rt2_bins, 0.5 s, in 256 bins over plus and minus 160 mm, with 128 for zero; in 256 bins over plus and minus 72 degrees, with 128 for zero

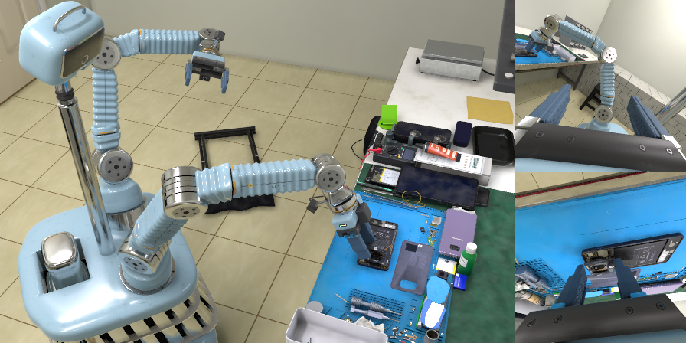R 529 -540 42, 34 -33 -88, 69 72 -1, 47. L 354 52 220, -38 -92 -8, -89 34 29, 94. Camera -70 -1319 1040, 30 72 -63, 91 -40 -3

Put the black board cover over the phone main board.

0 128 128 126 125 125 128 131 128 128 128 128 128 128 0
